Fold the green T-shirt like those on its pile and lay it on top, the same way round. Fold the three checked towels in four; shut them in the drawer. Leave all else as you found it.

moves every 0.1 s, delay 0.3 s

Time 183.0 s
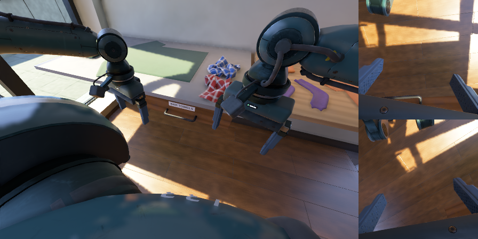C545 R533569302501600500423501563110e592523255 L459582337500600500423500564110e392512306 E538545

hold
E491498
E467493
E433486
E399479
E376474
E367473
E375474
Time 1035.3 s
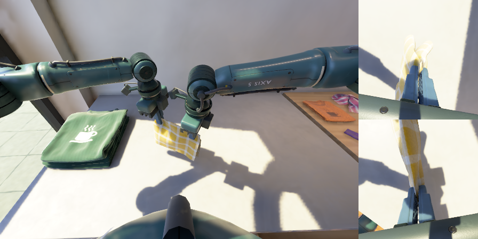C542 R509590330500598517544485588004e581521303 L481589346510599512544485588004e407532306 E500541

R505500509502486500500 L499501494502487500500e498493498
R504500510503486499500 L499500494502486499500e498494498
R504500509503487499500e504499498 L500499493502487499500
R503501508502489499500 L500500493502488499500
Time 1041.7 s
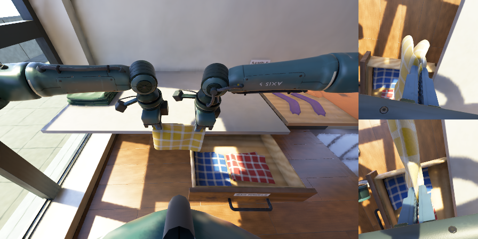C542 R514590339492597523502477597004e588523300 L480590340505597524502476597004e405530304 E500541

B499460500
B498459500
B498459500
B498459499
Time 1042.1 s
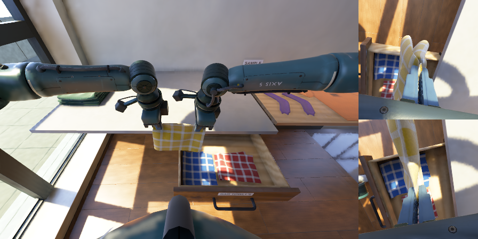C542 R514590339492597523502477597004e590523300 L480590340505597523502476597004e407529304 E500541

B499459499
B499460500
B499461500
B499462500
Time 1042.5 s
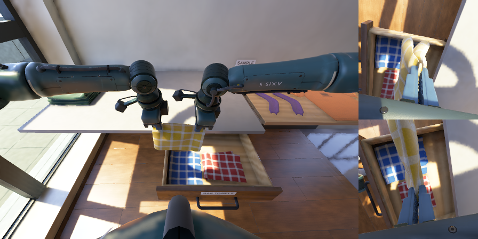C542 R514590339492597523502477597004e588523300 L480590340505597524502476597004e405530304 E500541

B499463500
B499465500
B498467500
B498469500
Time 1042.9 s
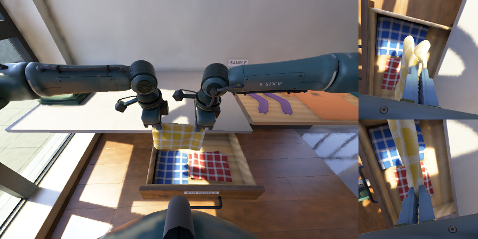C542 R514590339492597523502477597004e590523300 L480590340505597524502476597004e407530304 E500541

B499471500
B500473499
B499476500
B499479500
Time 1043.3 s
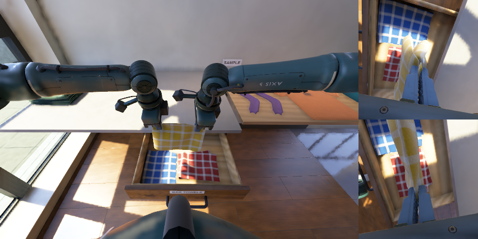C542 R514590339492597523502477597004e589523300 L480589340505597524502476597004e406530305 E500541

B499482500
B500484500
B500487500
B500490500
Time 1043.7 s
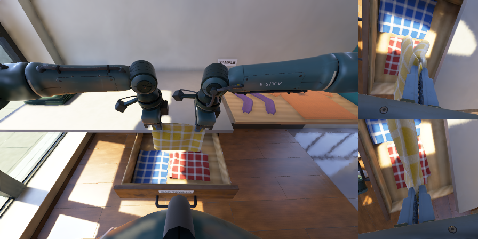C542 R514590339492597523502477597004e589523300 L480589340505597524502476597004e406530305 E500541

B499494500
hold
hold
hold
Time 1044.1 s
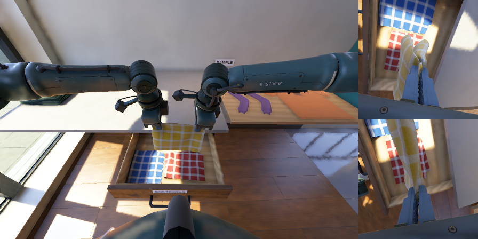C542 R514590339492597523502477597004e588523300 L480590340505597524502476597004e405529304 E500541

hold
hold
hold
hold
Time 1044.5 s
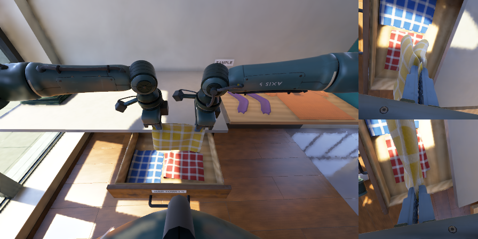C542 R514590339492597523502477597004e588523300 L480590340505597524502476597004e405529304 E500541

hold
hold
hold
R502502504 L502502504
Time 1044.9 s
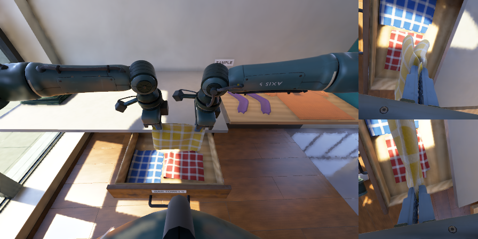C542 R514590339492597523502477597004e588523300 L480590340505597524502476597004e405530304 E500541

R505504510 L505505510
R508508516 L508508516
R509510519501500500500 L509510519501500500500
R509512520 L509512519
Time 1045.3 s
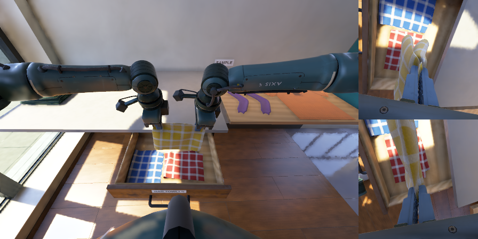C542 R515591341492597523502477597004e588524300 L481590342505597523502476597004e407530305 E500541

R509513519 L509513519
R508514518501499500500 L508514519501499500500
R507514518 L507514518
R506514517502500500500 L506515517
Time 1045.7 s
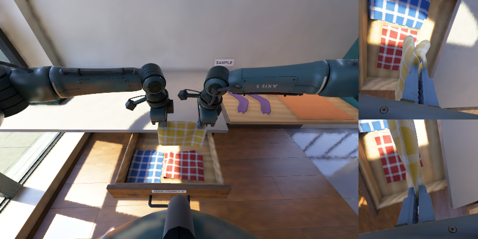C542 R518595348492597524502476597004e589526301 L484594348505597524502476597004e411532307 E500541

R505515516 L505516516501500499500
R503515515 L504516514
R502516514 L502517514501500500500
R501517513501499500500 L501517513
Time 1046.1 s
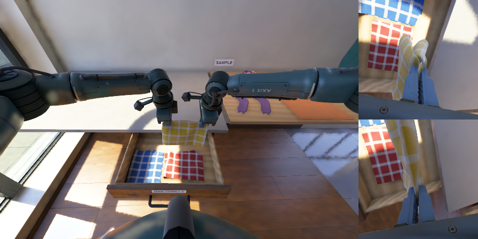C542 R521601356492596526502475597004e588531302 L488601357506597525502475597004e418538310 E500541

R501519513 L500518513501500500500e508507502
R501519512501500500500 L500519513
R500520512501500500500 L499521513502500500500
R500521511 L499522511
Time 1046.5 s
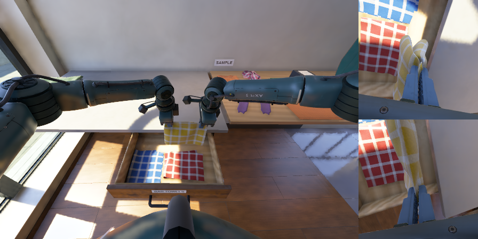C542 R522609362492596526502474597004e585536304 L488609362506597525502474597004e421542311 E500541

R500522509501500500500 L500522509
R500523506502500500500 L500522506501499500500
R501523504 L499523503
R500524501502500500500 L500523501502500500500
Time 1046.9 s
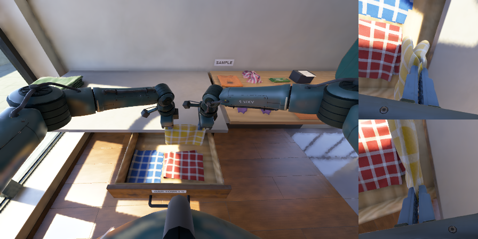C542 R522618366492596527502473596004e582542305 L489618367506596527502473596004e425547311 E500541

R500523499503500500500e495508502 L500523500503500500500
R500522497 L500522497503500500500
R500520495503499500500 L500521495503500500500e499507498
R500519490503500500500 L499519490503500500500
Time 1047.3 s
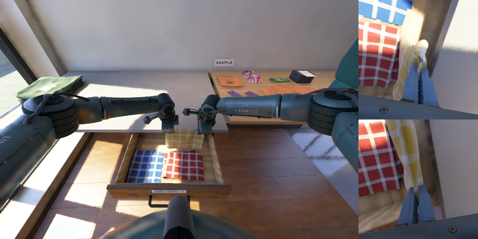C542 R522628367492595530502470595004e580546306 L489627368506595529502471596004e426552311 E500541

R500518485503500500500 L500518486503500500500
R500516483 L500516483
R500515482502500500500 L500515482502499500500
R500513481 L500514482
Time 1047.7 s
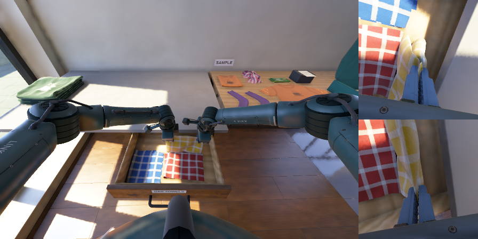C542 R522636364492594534502466594004e581550305 L488636364506594533502467594004e425556310 E500541

R500513480502500500500 L500514481502500500500
R500512480 L500512481502500500500
R500512480501500500500 L500512480502500500500
R500511480502500500500 L500511480
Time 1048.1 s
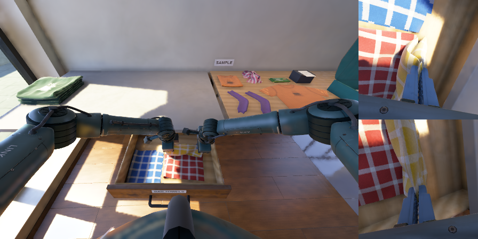C542 R522641357492593536502464593004e582552304 L488641357506593535501465594004e423558309 E500541

R500511480502500500500 L499511480502500500500e496504498
R500510479502500500500 L499510480
R500509479502499500500 L500509479502500501500
R500508478 L500509478
